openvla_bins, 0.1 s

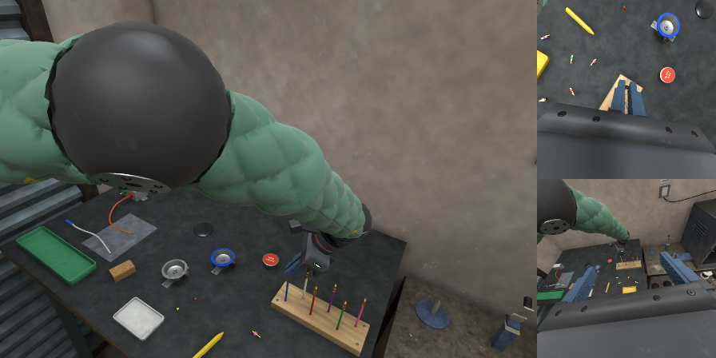R -25 122 117, 42 -14 90, 89 25 -38, 110. L 54 220 745, -54 65 53, 19 -52 83, 7. Camera 727, 6 -84 -54

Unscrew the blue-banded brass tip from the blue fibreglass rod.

128 128 128 128 128 128 255 128 128 129 132 93 105 0
